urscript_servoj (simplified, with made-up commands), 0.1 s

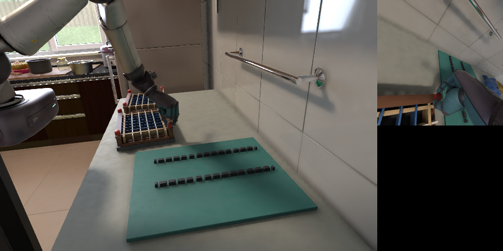R joints -1 62 45 106 73 -64 -46, 512 207 85, 3 -1 -100, 91 -41 3, 9, tips 14 28 124, 16 58 126, 6 44 68, -10 40 61, -21 37 57. Torso joints 742. Base. Camera 490 -651 437, 10 91 -40, 99 -13 -6
servoj([-0.0111, 1.0755, 0.7847, 1.8437, 1.2821, -1.1178, -0.8115])
rq_move(232)
set_thumb([0.014, 0.028, 0.124])
set_index([0.016, 0.058, 0.126])
set_middle([0.006, 0.044, 0.068])
set_ring([-0.010, 0.040, 0.061])
set_little([-0.021, 0.037, 0.057])
set_torso([0.742])
set_base([0.000, 0.000, 0.0000])

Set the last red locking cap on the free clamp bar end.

servoj([-0.0017, 1.0636, 0.7935, 1.8497, 1.2945, -1.1116, -0.8213])
rq_move(220)
set_thumb([0.014, 0.024, 0.124])
set_index([0.015, 0.062, 0.126])
set_middle([0.006, 0.044, 0.069])
set_little([-0.021, 0.038, 0.056])
